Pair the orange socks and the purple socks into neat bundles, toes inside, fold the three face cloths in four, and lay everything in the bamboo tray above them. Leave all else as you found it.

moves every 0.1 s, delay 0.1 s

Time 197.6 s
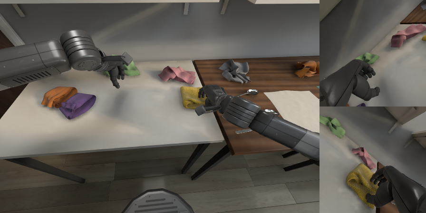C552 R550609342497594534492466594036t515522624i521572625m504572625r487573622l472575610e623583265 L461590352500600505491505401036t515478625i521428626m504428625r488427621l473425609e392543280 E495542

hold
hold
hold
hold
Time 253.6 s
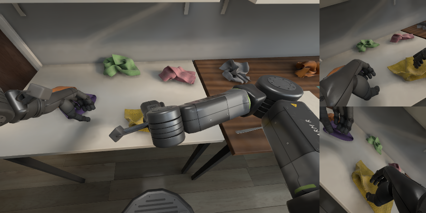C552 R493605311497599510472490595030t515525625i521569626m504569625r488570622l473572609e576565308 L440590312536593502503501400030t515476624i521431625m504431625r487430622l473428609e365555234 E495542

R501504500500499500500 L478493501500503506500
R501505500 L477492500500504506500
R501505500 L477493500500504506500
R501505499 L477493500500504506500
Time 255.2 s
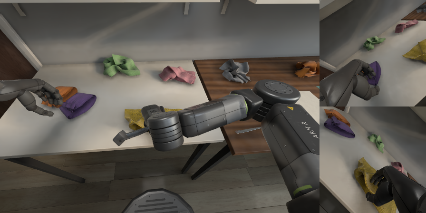C552 R493610312497599510471490595030t515525625i521569626m504569625r488570622l473572609e577568307 L417585313517598498491500400030t515476624i521431625m504431625r487430622l473428609e364552225 E495542

L502499499
hold
hold
hold
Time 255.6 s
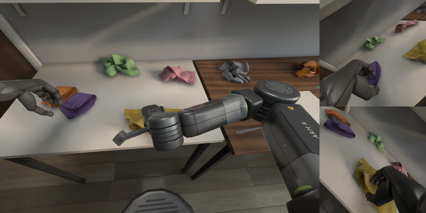C552 R493610312497599510471490595030t515525625i521569626m504569625r488570622l473572609e577568307 L417585313517598498491500400030t515476624i521431625m504431625r487430622l473428609e364552225 E495542

Rt500506500i500494500m500495500r500494500l500495500
R501499500
Rt500506500i500494500m500495500r500494500l500495500
R501499501t500505500i500494500m500495500r500494500l500494500
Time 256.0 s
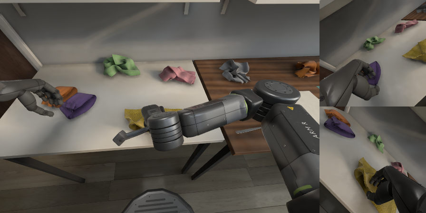C552 R493610312497599510471490595019t515530625i521563626m504564625r488564622l472567610e577568307 L417585313517598498491500400030t515476624i521431625m504431625r487430622l473428609e364552225 E495542

R501499500501500501500t500505500i500494500m500495500r500494500l500494500
R501499500t500505500i500493500m500495500r500494500l500494500
Rt500505500i500493500m500495500r500494500l500494500
R500499500t500505500i500493500m500495500r500494500l500494500
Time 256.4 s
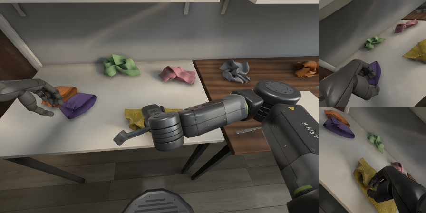C552 R493610312497599510471489595007t515536625i521556626m504558625r488557622l472560610e578568307 L417585313517598498491500400030t515476624i521431625m504431625r487430622l473428609e364552225 E495542

R500499501t500505500i500492499m500495500r500494500l500494500
Rt500506500i500492498m500495500r500494499l500494500
R501499500t500508500m500494500r500494499l500494500
R501500500t500509499i500496499m500494500l501495499
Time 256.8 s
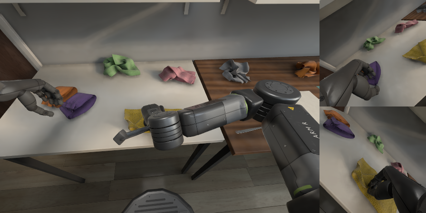C552 R493610313497599510471489595000t515538626i521552626m504552626r488549621l472552610e578568307 L417585313517598498491500400030t515476624i521431625m504431625r487430622l473428609e364552225 E495542

Rt500504498m500494499r500498500
Rt501518494i499489496m501494497
Rt502530489i498484493m501492496
Rt504539484i497480491m501491495
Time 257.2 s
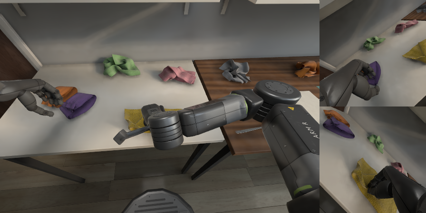C552 R492611313497599511471489595000t515541626i523551626m504547625r488547621l473549609e578568307 L417585313517598498491500400030t515476624i521431625m504431625r487430622l473428609e364552225 E495542

R501499499t504535484
hold
hold
Rt505527486
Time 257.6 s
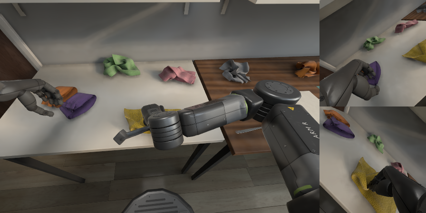C552 R493611313497599510471489595000t513550623i522548625m504547625r488547621l473549609e578568307 L417585313517598498491500400030t515476624i521431625m504431625r487430622l473428609e364552225 E495542

hold
hold
R500495500499497500500
R499490501498494499500
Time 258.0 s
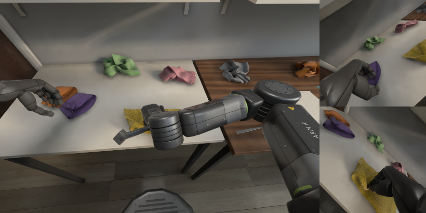C552 R492610313497599510470489595000t513550623i522548625m504547625r488547621l473549609e578567307 L417585313517598498491500400030t515476624i521431625m504431625r487430622l473428609e364552225 E495542

R497486503498492499500
R496485503497490499500
R495485503497488499500
R494485504497488499500
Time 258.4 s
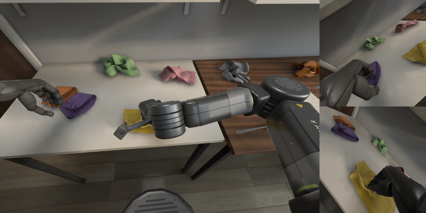C552 R491605314498600506458494590000t513550623i522548625m504547625r488547621l473549609e580563307 L417585313517598498491500400030t515476624i521431625m504431625r487430622l473428609e364552225 E495542

R493486504497487499500
R492488504496487498500
R491490504496486497500t502493501i499502501m500503501r500504500l500504500
R490492504496487497500
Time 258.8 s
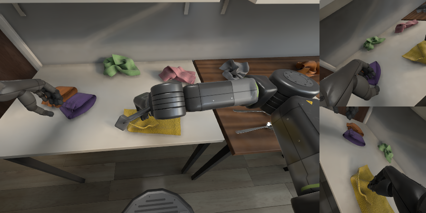C552 R487601316500600501442500582000t513549623i522549625m504547625r488548621l473550609e580559307 L417585313517598498491500400030t515476624i521431625m504431625r487430622l473428609e364552225 E495542

R489494505496487497500t502494501
R488494505497487497500t502500500i499497499m500502501
R487496505497487497500t501501499i500497499
R487496505497487497500t501496500i500499500m499503501
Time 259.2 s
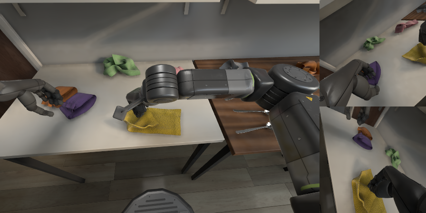C552 R483599317505600496429506570000t513548623i522551626m504548624r488551621l473553609e577556308 L417585313517598498491500400030t515476624i521431625m504431625r487430622l473428609e364552225 E495542

R487497505497488497500t500495500i500501500m499504501
R488497504497489497500t500496500i500501500m499504502
R489498503498491497500i501501500
R490499503498493498500t500498500
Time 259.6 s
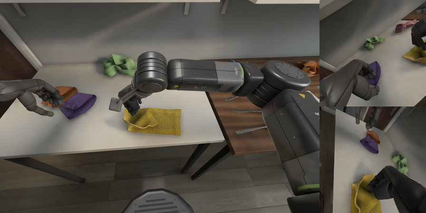C552 R478598319510599493420512558000t513547622i522549625m503548624r488551621l473553609e572555309 L417585313517598498491500400030t515476624i521431625m504431625r487430622l473428609e364552224 E495542

R494499502499496499500m498504502
Ri501503501
Rt499498499m498505502
R502499499500500500500i501504501
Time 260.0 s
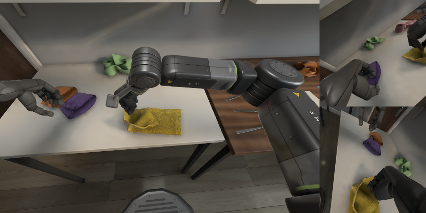C552 R476598320512599492418514555000t513546621i523549625m502549625r488551621l473553609e570555310 L417585313517598498491500400030t515476624i521431625m504431625r487430622l473428609e364552225 E495542

Rt499497500m499504502
R501499499m500501501
R502499498501501501500t500497501i502506502m500502501r500501500l499502501
R504499495502504503500t501489502i502513503m499509501r500507501l499508501
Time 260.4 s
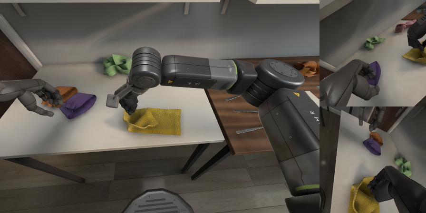C552 R476598320511599493418514555000t511544621i523549625m501553627r488551621l472553609e570555310 L417585313517598498491500400030t515476624i521431625m504431625r487430622l473428609e364552224 E495542

R506499493503506504500t501480502i502520503m499515502r498519502l499512501
R507498493503508504500t501480501i501519501m499515501r499513500l501512500
R507498492504509504500t501487500m499510500r500507499l501508500
R507499492504510505500t501495501i499507498m500507500r501504499l501507499
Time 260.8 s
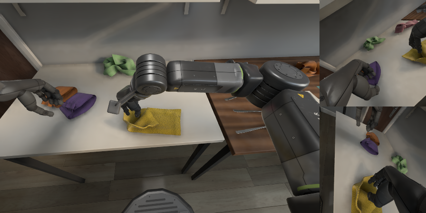C552 R478598318506600496423507564031t512523623i525568628m500569628r486566622l472567610e573556309 L417585313517598498491500400030t515476624i521431625m504431625r487430622l473428609e364552225 E495542

R507499491505510505500i498502498m501503499l500505499
R508498491505511505500t501501501
R509498491505512505500i498500499
R509499491505512505500t501501500m502499499
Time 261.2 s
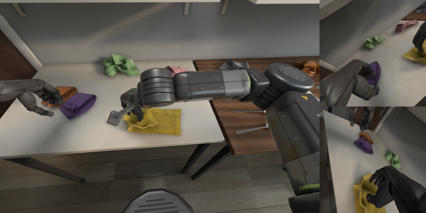C552 R480598315498600502433497574034t513523624i523570626m501572627r487569622l472572609e576557308 L417585313517598498491500400030t515476624i521431625m504431625r487430622l473428609e364552225 E495542

R508499491505512505500t501501500i499500500
R508499491505513504500m502499499
R508500492506514504500
R507500492506514503500t501501500i499499499m501499499
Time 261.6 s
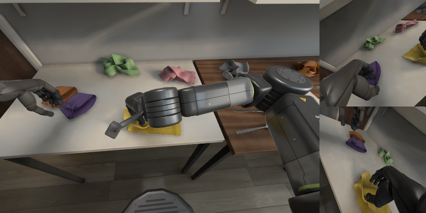C552 R483598312493599510448488585032t514523624i522570626m503570626r487570622l472572609e576559308 L417585313517598498491500400030t515476624i521431625m504431625r487430622l473428609e364552225 E495542

R507502492506515503500
R508505492506516502500
R507508493506516502500e481499503
R506509494506515502500e480491504
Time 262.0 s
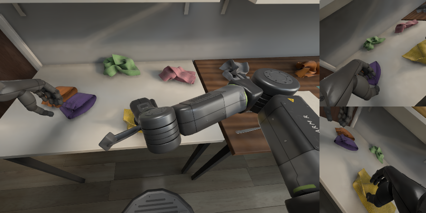C552 R486600310493598520467479592031t515524624i521569625m504570625r487570622l472572609e570561309 L417585313517598498491500400030t515476624i521431625m504431625r487430622l473428609e364552225 E495542

R505509495505511501500e482489503
R504510496503507500500e488493503
R503511499501504500500e493496501
R502513501e496497501
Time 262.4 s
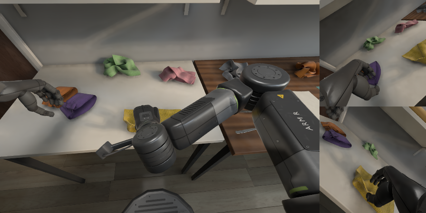C552 R487604309494597525478474594031t515524624i521569625m504570625r487570622l472572609e565558310 L417585313517598498491500400030t515476624i521431625m504431625r487430622l473428609e364552225 E495542

R501514503e498496501
R500513503e498496501
R500509502e499497500
R501505501e499499500
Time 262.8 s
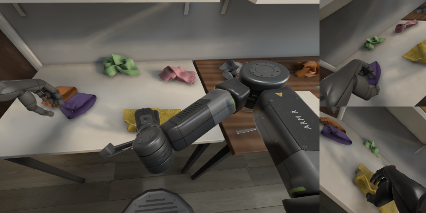C552 R487610310495597525479474594031t515524624i521569625m504570625r487570622l472572609e564556310 L417585313517598498491500400030t515476624i521431625m504431625r487430622l473428609e364552225 E495542

hold
hold
hold
hold
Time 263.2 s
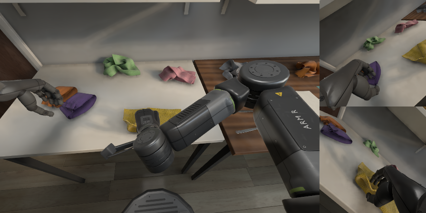C552 R487610310495597525479474594031t515524624i521569625m504570625r487570622l472572609e564556310 L417585313517598498491500400030t515476624i521431625m504431625r487430622l473428609e364552225 E495542

hold
R500499500t500504500i500496500m500495500r500494500l500495500e498496500
R500499501e497492500
R500500502m500495500r500494500l500495500e497489500
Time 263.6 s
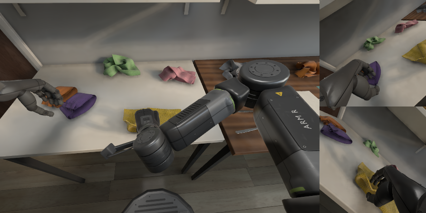C552 R487610311495597525479474594025t515527624i521567625m504566625r487565622l472568609e564555311 L417585313517598498491500400030t515476624i521431625m504431625r487430622l473428609e364552225 E495542

R500500502t500503500i500496500m500495500r500494500l500495500e497490500
R500500502m500495500r500494500l500495500e498493500
R499500502501500501500t500503500i500496500m500495500r500494500l500496500
R500500502t500503500i500496500m500495500r500494500l500496500
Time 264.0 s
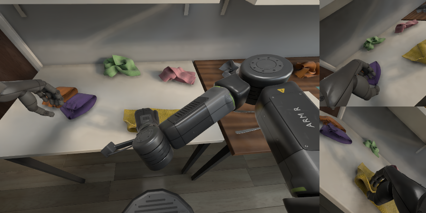C552 R486611312494597525479474594017t515530624i521563625m504560625r487558622l472562609e563552311 L417585314517598498491500400030t515476624i521431625m504431625r487430622l473428609e364552225 E495542

R500500502t500503500i500496500m500495500r500494500l500496500
Rt500504500i500496500m500495500r500494499l500496500
Ri500496500m500495500r500494499l501496500
Rt500504500i500496500m500495500r500494500l501496500
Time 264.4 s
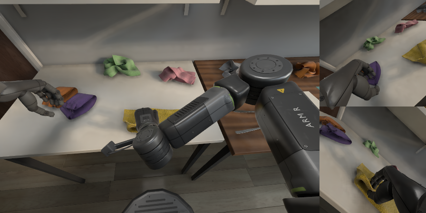C552 R486611313494596526479473594008t515534624i521558625m504554625r487551621l472558609e563552311 L417585314517598498491500400030t515476624i521431625m504431625r487430622l473428609e364552225 E495542

Rt500504500i500496500m500495500l500496500
Rt500504500i500495500m500495500l500496500
Rt500504500i500495500m500495500l500496500
Rt500505500i500494499l500496500
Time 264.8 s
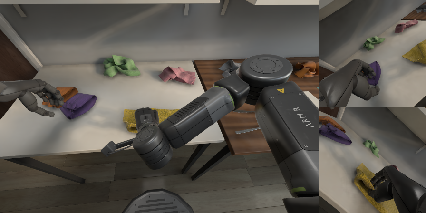C552 R486611313494596526479473594001t515535625i521553626m504550626r487547622l472552609e563553311 L417585314517598498491500400030t515476624i521431625m504431625r487430622l473428609e364552225 E495542

Rt500507500i500494499l500496500
Rt501508498m500496498
Rt502520493i499489496m501493496
Rt503531486i498482492m501490494
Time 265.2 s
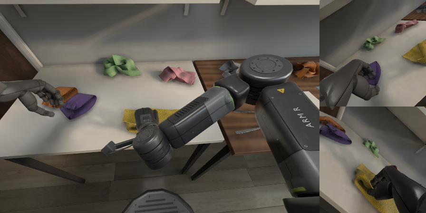C552 R486611313494596526479473594000t515537625i521552626m504549627r487547622l472549609e563553311 L417585314517598498491500400030t515476624i521431625m504431625r487430622l473428609e364552225 E495542

Rt504534484i498481491m501489493
Rm501489494
hold
Rm503491495
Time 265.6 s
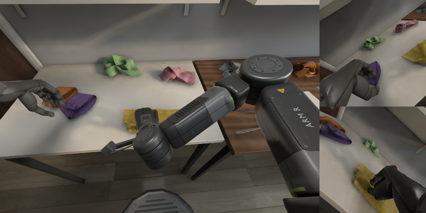C552 R486611313494596526479473594000t516539625i522552626m502547626r487547622l472549609e563553311 L417585314517598498491500400030t515476624i521431625m504431625r487430622l473428609e364552225 E495542

Rt503531485
R501497500499498500500
R501493501497496499500
R500489502495494498500
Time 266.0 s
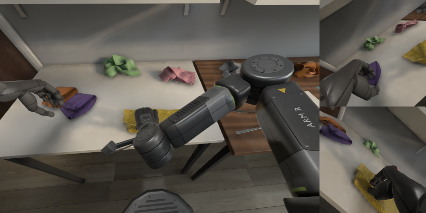C552 R486610313494597524477475594000t516539625i522552626m506548626r487547622l472549609e565551311 L417585314517598498491500400030t515476624i521431625m504431625r487430622l473428609e364552225 E495542

R500487502494492498500
R499486502493490498500
R499486503493489498500
R497486504493489497500
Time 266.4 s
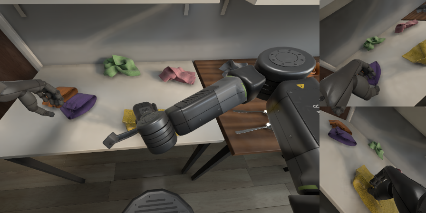C552 R485606314495599515464484592000t516539625i522552626m506548626r487547622l472549609e571546310 L417585314517598498491500400030t515476624i521431625m504431625r487430622l473428609e364552225 E495542

R496487504493488497500
R495488504493487497500
R495490503493487497500i497481492
R494492503494487497500
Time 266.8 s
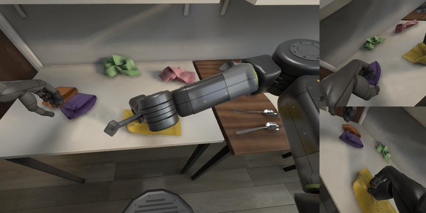C552 R483601315498600504449495586000t516539625i522552626m506548626r487547622l472549609e575542309 L417585314517598498491500400030t515476624i521431625m504431625r487430622l473428609e364552225 E495542

R493495504494487496500
R492497504495487496500
R490498504495486496500
R488499503496486497500
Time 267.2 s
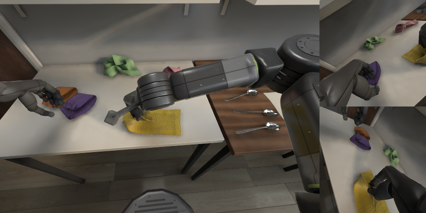C552 R480600316503600497434504575000t516539625i521551626m506548626r487547622l472549609e574540308 L417585313517598498491500400030t515476624i521431625m504431625r487430622l473428609e364552225 E495542

R487499503496487497500
R486500503497488497500
R486500503497489497500
R487500502498489497500
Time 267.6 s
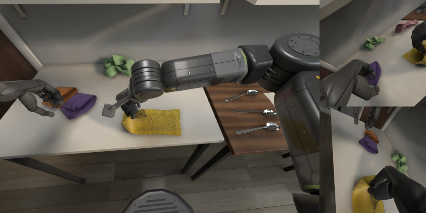C552 R475601318508599493423511563000t516539625i521551626m506548626r487547622l472549609e569540309 L417585313517598498491500400030t515476624i521431625m504431625r487430622l473428609e364552225 E495542

R488500502498490498500
R492500501499493499500
R496499500
R500499500500499500500
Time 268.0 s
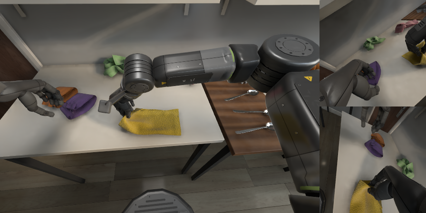C552 R471601318511599492417514554000t516539625i521551626m506548626r487547622l472549609e565541310 L417585313517598498491500400030t515476624i521431625m504431625r487430622l473428609e364552225 E495542

hold
hold
R501499499
hold
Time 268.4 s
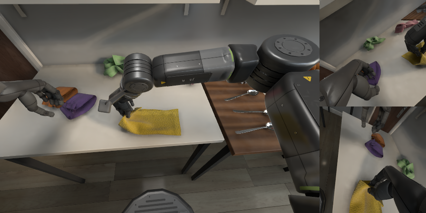C552 R471601319511599492417514554000t516539625i521551626m506548626r487547622l472549609e565541310 L417585313517598498491500400030t515476624i521431625m504431625r487430622l473428609e364552225 E495542

hold
Re499512502
Re499519502
R501500499500499499500e497520502
